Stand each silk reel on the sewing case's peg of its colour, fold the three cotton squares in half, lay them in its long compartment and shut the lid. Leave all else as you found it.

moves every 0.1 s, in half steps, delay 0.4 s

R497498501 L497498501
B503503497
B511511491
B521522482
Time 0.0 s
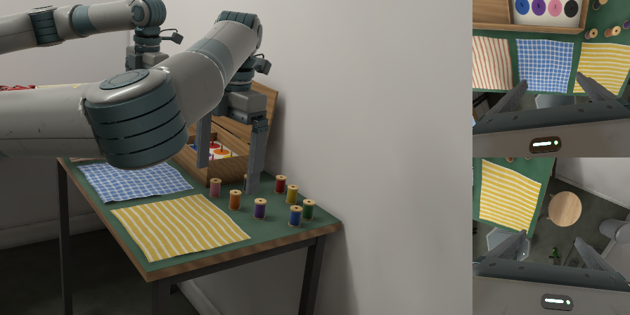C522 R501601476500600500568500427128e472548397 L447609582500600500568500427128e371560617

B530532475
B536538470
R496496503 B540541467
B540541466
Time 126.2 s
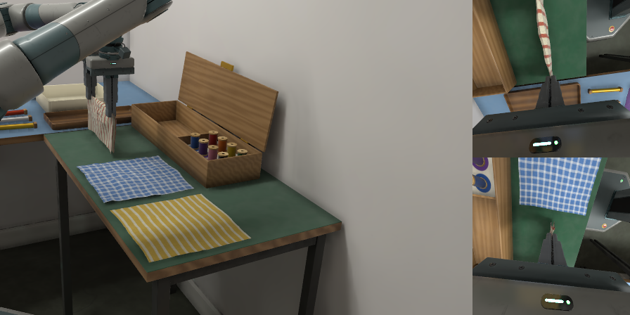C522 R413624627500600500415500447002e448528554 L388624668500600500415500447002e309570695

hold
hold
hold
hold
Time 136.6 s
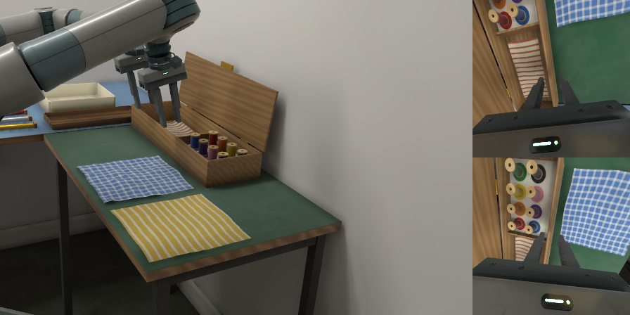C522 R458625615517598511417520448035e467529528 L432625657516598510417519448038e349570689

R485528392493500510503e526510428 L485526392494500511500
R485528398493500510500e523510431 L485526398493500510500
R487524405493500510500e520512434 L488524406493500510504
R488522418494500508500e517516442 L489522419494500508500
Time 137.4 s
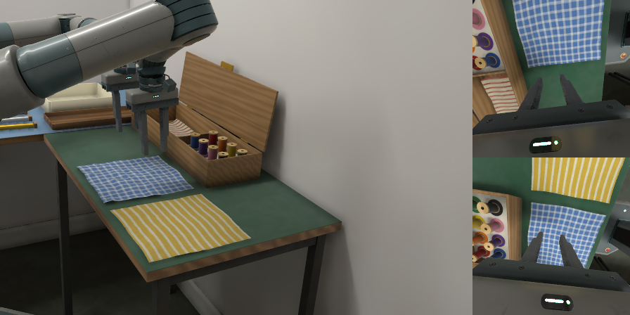C522 R452633578504600503415505447043e476532502 L427633619504600503415505447046e370573680

R496540479497500503500 L496540479
R497544489 L497546489
R497546494 L499546493
R497546497 L497546497
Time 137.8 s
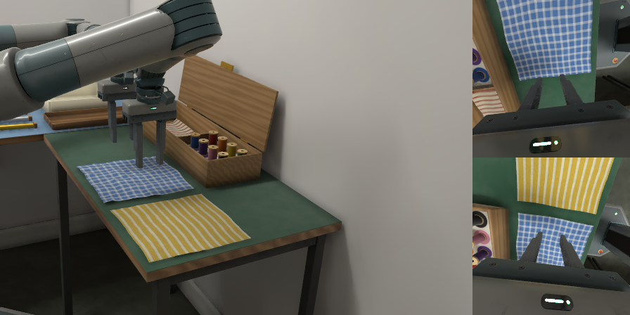C522 R451638568501600501415501447046e479535496 L426638610501600501415501447046e375577677

R499544499 L499544499
R499536499e505522514 L499536499
R497528500 L499528499
R497518500 L500516500
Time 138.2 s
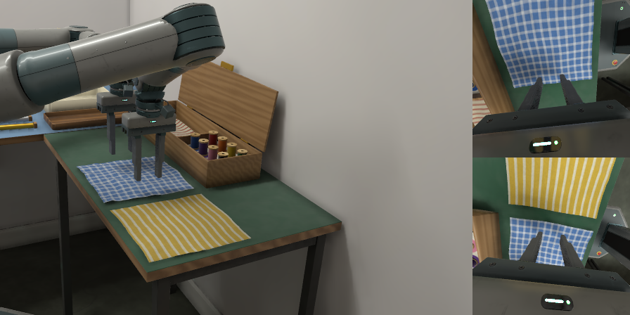C522 R451647566500600500415500447046e480541497 L425647607500600500415500447046e376583676

R499512499 L499512501
R500506500 L497508500
R500506500 L499506499
L499502499
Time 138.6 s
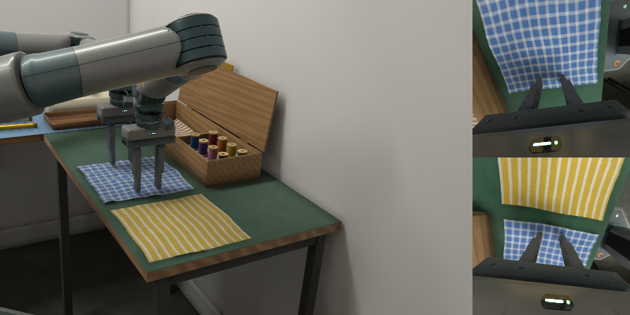C522 R451653566500600500415500447046e481544499 L425653607500600500415500447046e375586676

hold
hold
R499500499500500500497
R499500499500500500490
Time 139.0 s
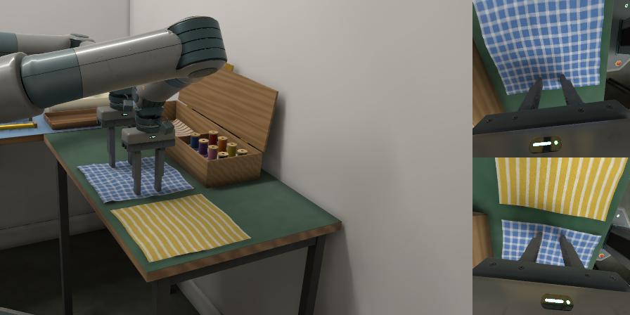C522 R451655566500600500415500447046e482545500 L425655607500600500415500447046e375587676

R499502499
R499502499500500500506 L499502499500500500496
hold
hold
hold
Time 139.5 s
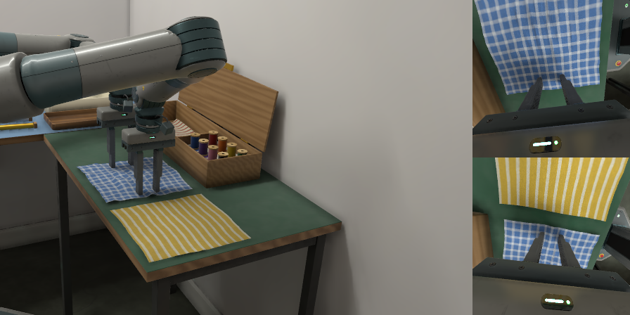C522 R451655566500600500415500447036e482545500 L425655607500600500415500447046e375587676

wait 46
R499502499500500500496 L500502500500500500496
hold
hold
hold
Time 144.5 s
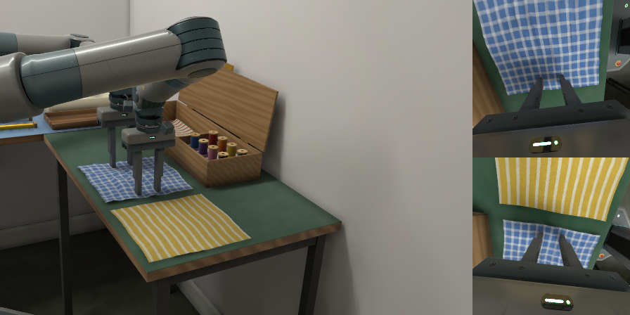C522 R451655566500600500415500447042e482545500 L425655607500600500415500447042e375587676

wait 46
R499502499500500500495 L499502499500500500496
hold
hold
hold
